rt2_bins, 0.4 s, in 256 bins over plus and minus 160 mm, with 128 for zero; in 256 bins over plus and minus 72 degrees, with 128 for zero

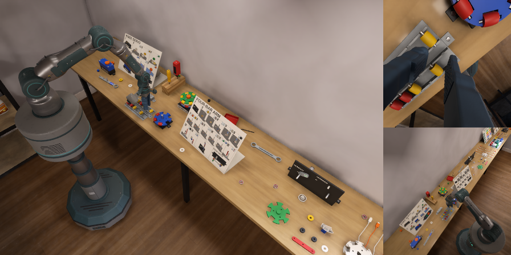R 208 -519 903, -17 6 -98, -91 37 18, 30. Base. Camera -1134 -637 2235, 64 -10 -77, -16 -99 -1

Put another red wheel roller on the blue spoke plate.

0 190 158 127 127 128 89 169 128 128 128
